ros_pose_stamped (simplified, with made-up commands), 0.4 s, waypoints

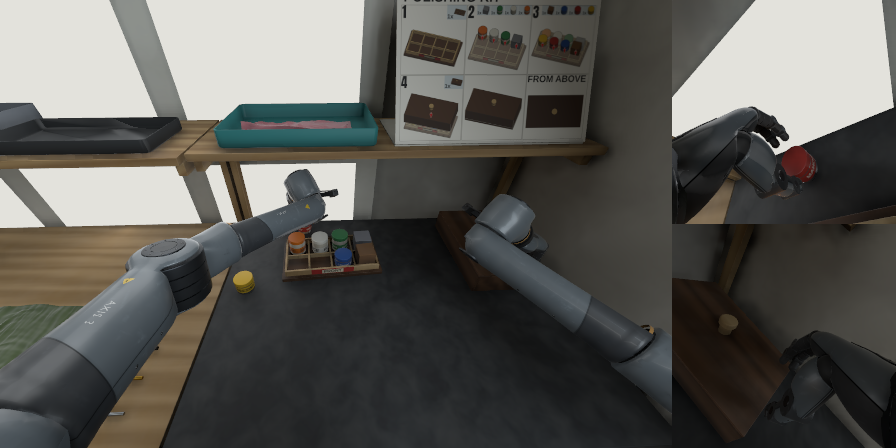R 595 -406 103, 5 -11 -99, 36 -93 12, 62, tips 16 7 124, 27 86 125, 6 86 124, -13 40 67. L 814 149 67, 10 4 -99, -93 -35 -11, 58, tips 17 -10 124, 27 -84 125, 6 -84 124, -13 -40 66. Base. Head 3 38. Camera 136 4 566, 79 4 -62, 5 -100 0
right_pose: {position: {x: 0.5949, y: -0.4055, z: 0.1028}, orientation: {x: 0.981, y: 0.184, z: 0.012, w: 0.059}}
right_gripper: {position: 0.0621}
right_thumb: {thumb_x: 0.0164, thumb_y: 0.0073, thumb_z: 0.1235}
right_index: {index_x: 0.0271, index_y: 0.0856, index_z: 0.1246}
right_middle: {middle_x: 0.0056, middle_y: 0.0861, middle_z: 0.1245}
right_ring: {ring_x: -0.0131, ring_y: 0.0401, ring_z: 0.0667}
left_pose: {position: {x: 0.8135, y: 0.1485, z: 0.0668}, orientation: {x: -0.821, y: 0.568, z: -0.030, w: 0.047}}
left_gripper: {position: 0.0580}
left_thumb: {thumb_x: 0.0167, thumb_y: -0.0095, thumb_z: 0.1240}
left_index: {index_x: 0.0270, index_y: -0.0842, index_z: 0.1250}
left_middle: {middle_x: 0.0056, middle_y: -0.0838, middle_z: 0.1244}
left_ring: {ring_x: -0.0131, ring_y: -0.0401, ring_z: 0.0663}
base: {forward: 0.0000, left: 0.0000, turn_left: 0.000}
head: {pan: 0.050, tilt: 0.665}

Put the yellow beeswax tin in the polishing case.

right_pose: {position: {x: 0.5949, y: -0.4057, z: 0.1026}, orientation: {x: 0.981, y: 0.184, z: 0.012, w: 0.059}}
right_gripper: {position: 0.0626}
right_thumb: {thumb_x: 0.0166, thumb_y: 0.0066, thumb_z: 0.1235}
right_index: {index_x: 0.0275, index_y: 0.0858, index_z: 0.1246}
right_middle: {middle_x: 0.0056, middle_y: 0.0863, middle_z: 0.1245}
right_ring: {ring_x: -0.0132, ring_y: 0.0405, ring_z: 0.0662}
left_pose: {position: {x: 0.8171, y: 0.1476, z: 0.0384}, orientation: {x: -0.819, y: 0.571, z: -0.032, w: 0.044}}
left_gripper: {position: 0.0582}
left_thumb: {thumb_x: 0.0167, thumb_y: -0.0089, thumb_z: 0.1236}
left_index: {index_x: 0.0273, index_y: -0.0843, index_z: 0.1250}
left_middle: {middle_x: 0.0056, middle_y: -0.0846, middle_z: 0.1245}
left_ring: {ring_x: -0.0133, ring_y: -0.0404, ring_z: 0.0659}
